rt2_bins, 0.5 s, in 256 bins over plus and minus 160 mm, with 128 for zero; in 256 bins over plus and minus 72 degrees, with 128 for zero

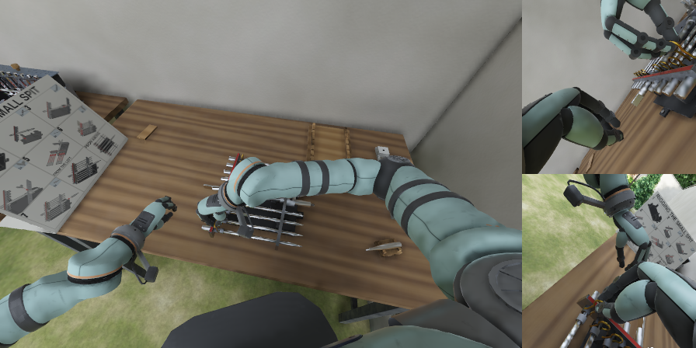R 362 23 127, 0 0 -100, 42 91 0, 0, tips 13 33 104, 17 45 105, 4 44 105. L 426 132 116, 52 -21 -83, -66 52 -55, 3, tips 13 -31 105, 18 -47 105, 3 -47 105. Base. Camera 110 -19 613, 60 -18 -78, -25 -97 2

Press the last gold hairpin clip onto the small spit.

0 128 125 126 131 126 137 253 128 128 128 128 128 128 128 128 128 128 128 128 128 128 128 245 128 128 128 128 128 128 128 128 128 128 128 128
